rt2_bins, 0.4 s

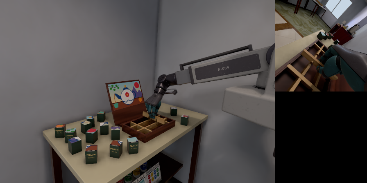R 448 327 58, -1 7 -100, -50 86 6, 5, tips 14 39 122, 23 59 122, 6 58 123, -8 28 64, -17 31 56. Base. Camera -277 740 390, 90 -38 -22, -38 -92 4

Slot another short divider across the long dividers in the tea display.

0 129 129 125 121 126 123 255 128 128 128 128 128 128 128 128 128 128 128 128 128 128 128 128 128 128
